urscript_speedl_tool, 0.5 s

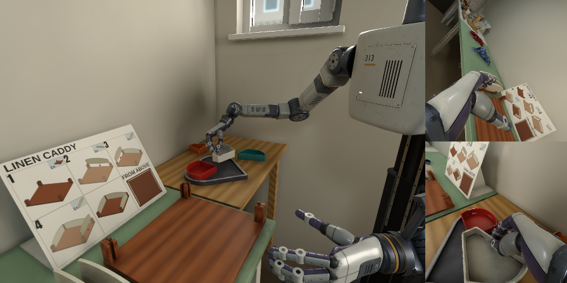R 3 406 1023, 4 87 -49, -100 3 -3, 0, tips 16 40 123, 22 54 125, 6 52 125, -13 47 121, -28 50 110. L 131 296 336, -78 -1 62, 62 -8 78, 96, tips 15 12 123, 21 -106 124, 4 -106 125, -13 -107 122, -28 -104 102. Base. Camera 494, -1 33 94, 100 2 0

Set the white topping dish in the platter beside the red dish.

speedl(in_tool([-0.009, -0.001, 0.013, 0.03, 0.00, -0.06]), a=5) # right
rq_move(255) # right
set_thumb([0.000, 0.000, 0.000]) # right
set_index([0.000, 0.000, 0.000]) # right
set_middle([0.000, 0.000, 0.000]) # right
set_ring([0.000, 0.000, 0.000]) # right
set_little([0.000, 0.000, 0.000]) # right
speedl(in_tool([0.000, 0.000, 0.000, 0.00, 0.00, 0.00]), a=5) # left
rq_move(0) # left
set_thumb([0.000, 0.000, 0.000]) # left
set_index([0.000, 0.000, 0.000]) # left
set_middle([0.000, 0.000, 0.000]) # left
set_ring([0.000, 0.000, 0.000]) # left
set_little([0.000, 0.000, 0.000]) # left
set_base([0.000, 0.000, 0.000])
